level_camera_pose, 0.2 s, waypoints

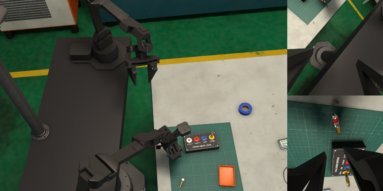R 24 1471 711, 40 90 17, -40 0 92, 27. L -117 1289 945, -10 85 -52, -85 -35 -40, 66. Camera 1546, -7 83 56, 100 8 0
R506868428540590517460500592027 L471822486490585448415465460066

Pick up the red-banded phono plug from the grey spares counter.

R506870429540590517460500592027
